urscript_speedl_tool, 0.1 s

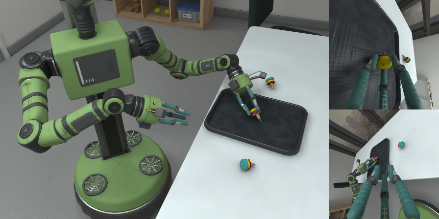R 25 672 686, 90 43 8, -5 29 -95, 23. L 311 826 872, 35 47 -81, 19 -88 -43, 36. Camera 1618, -4 68 73, 100 6 0

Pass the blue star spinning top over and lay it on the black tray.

speedl(in_tool([0.000, 0.000, 0.000, 0.00, 0.00, 0.00]), a=5) # right
rq_move(198) # right
speedl(in_tool([0.006, -0.016, 0.018, 0.00, 0.00, 0.00]), a=5) # left
rq_move(209) # left
